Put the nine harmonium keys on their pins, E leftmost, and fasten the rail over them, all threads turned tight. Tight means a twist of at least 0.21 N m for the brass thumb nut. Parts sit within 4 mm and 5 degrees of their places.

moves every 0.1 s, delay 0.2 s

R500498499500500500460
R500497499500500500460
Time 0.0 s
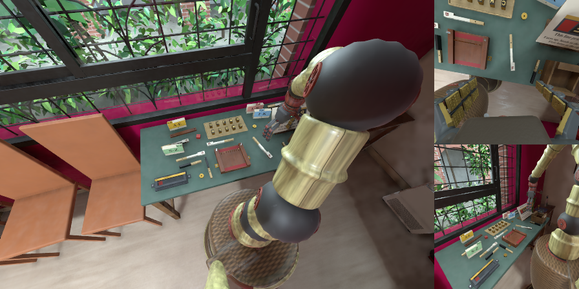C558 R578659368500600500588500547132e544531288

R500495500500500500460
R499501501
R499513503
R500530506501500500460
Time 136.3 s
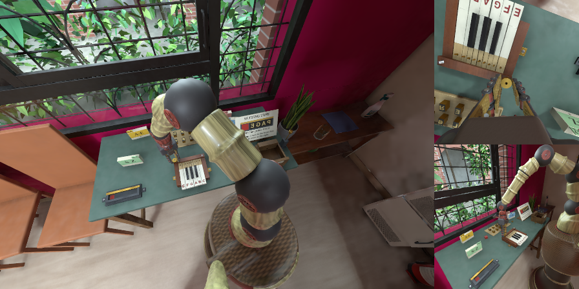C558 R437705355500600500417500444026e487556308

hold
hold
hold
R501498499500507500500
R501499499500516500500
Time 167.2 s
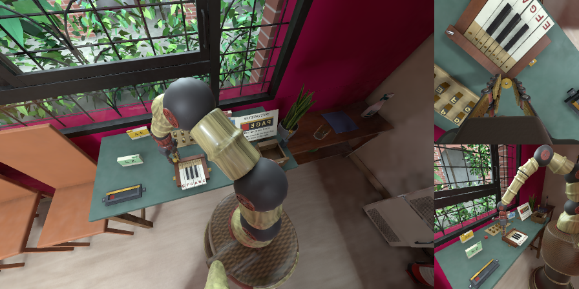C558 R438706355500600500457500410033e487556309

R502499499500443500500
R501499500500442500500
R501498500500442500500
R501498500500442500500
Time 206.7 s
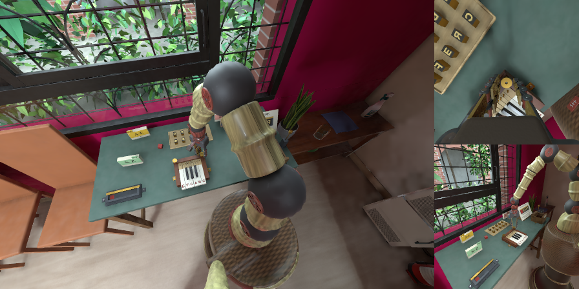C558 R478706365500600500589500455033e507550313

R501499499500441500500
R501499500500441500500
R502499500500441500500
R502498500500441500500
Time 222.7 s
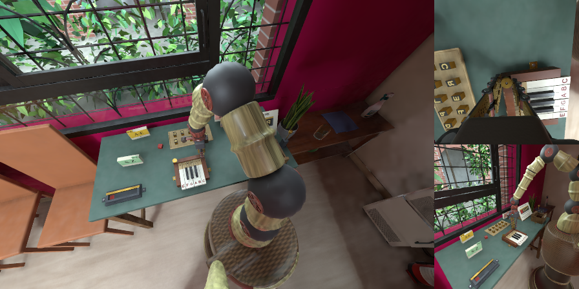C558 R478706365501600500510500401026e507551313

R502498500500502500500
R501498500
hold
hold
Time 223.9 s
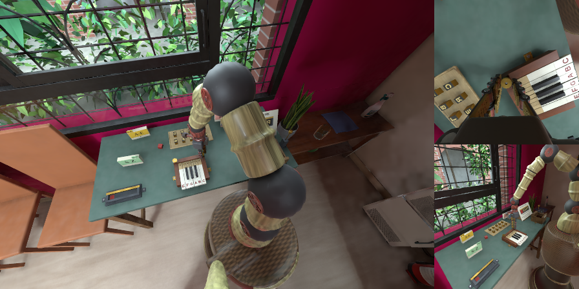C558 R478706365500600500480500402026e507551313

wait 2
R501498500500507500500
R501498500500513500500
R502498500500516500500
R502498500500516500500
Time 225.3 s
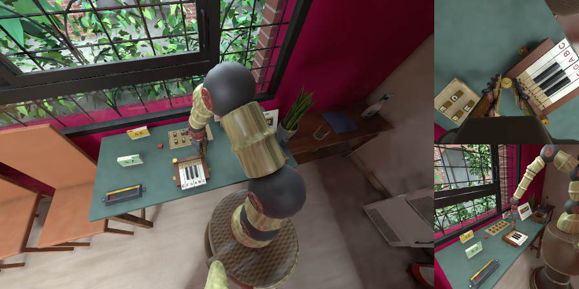C558 R478706365500600500456500410025e508550313

R503499499500510500500
hold
R503499499500502499500
hold
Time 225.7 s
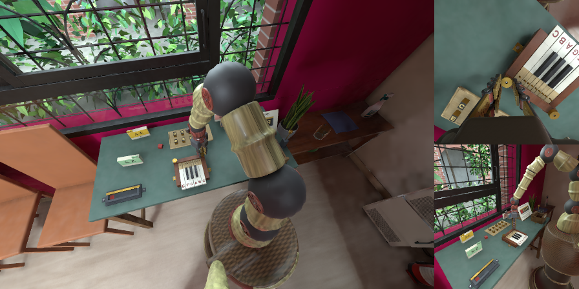C558 R478706365500600500440500420025e508550313

hold
hold
R501498500500500500500
hold
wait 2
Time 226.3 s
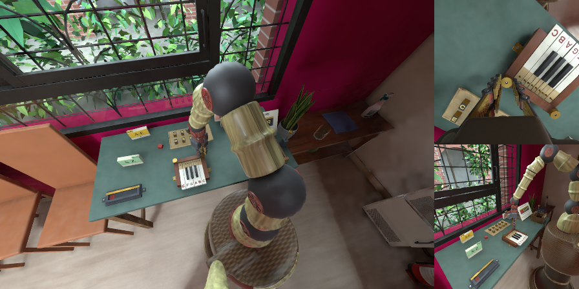C558 R478706365500600500439500421025e508551313

hold
hold
hold
hold
R501499500500500500510
R501499500500500500508
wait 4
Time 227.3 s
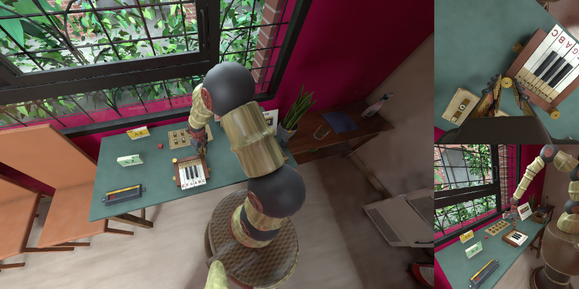C558 R478706366500600500439500421027e507551313

hold
hold
hold
R501497499500500500540
R502490499500501500540
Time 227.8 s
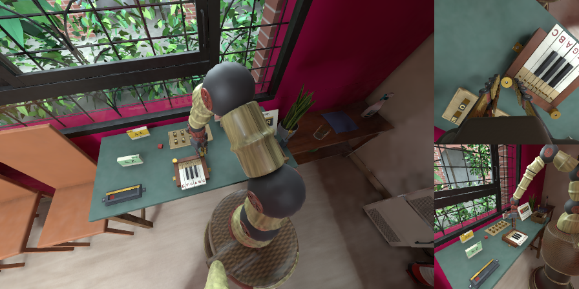C558 R478706366500600500439500421033e507551313

R503482498499501500540
R506473494499500500540
R508468489500500500540
R512460481500500500540
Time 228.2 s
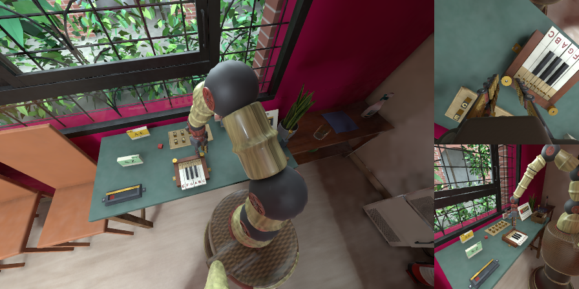C558 R478701364500600499438500421047e509547309

R516453475500500501535
R517452473
R516456474
R512467481
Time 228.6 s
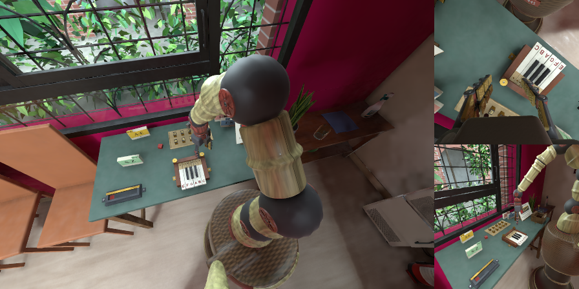C558 R483686357499600500438500421078e516540298

R509478488
R505489494
hold
hold
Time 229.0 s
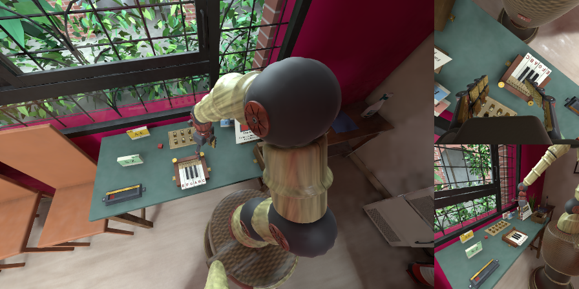C558 R486674351499600500438500421090e523533285

hold
hold
hold
hold
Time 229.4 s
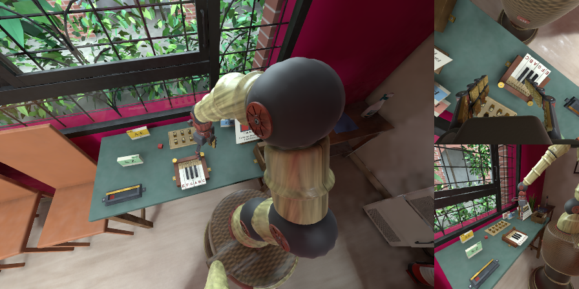C558 R486674350500600500438500421090e524533283

hold
hold
hold
hold
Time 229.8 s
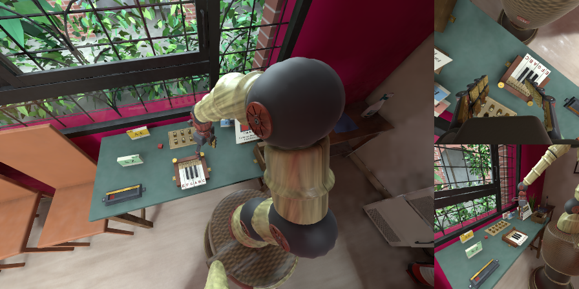C558 R486674350500600500438499421090e524533284

hold
hold
hold
hold
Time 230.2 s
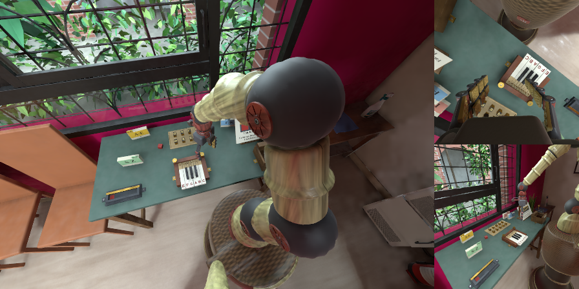C558 R486674350500600500438499421090e524533284

done
